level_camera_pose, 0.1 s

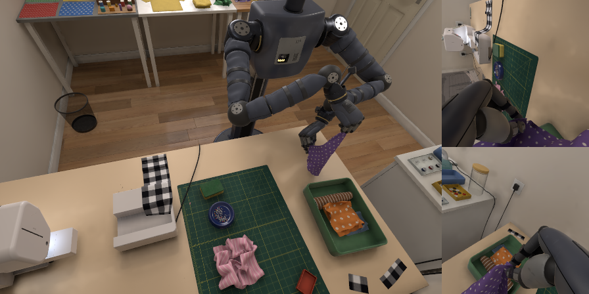R 507 577 520, 27 96 0, 58 -17 -80, 0, tips 14 39 125, 17 52 126, 6 45 63, -10 43 56, -22 42 51. L 456 775 560, 18 74 -65, 98 -16 9, 0, tips 14 -38 125, 16 -52 126, 7 -45 63, -10 -43 56, -22 -42 51. Base. Camera 1677, 6 81 58, 100 -8 0
R627644380527596500558483420000t500500500i500500500m500500500r500500500l500500500 L614694390518574435598484509000t500500500i500500500m500500500r500500500l500500500 B500500500

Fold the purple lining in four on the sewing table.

R628645380525597500563483424000t504528488i504475488m500499501 L613692393517576438598485509000t503474489i505525488m500500501l501500500
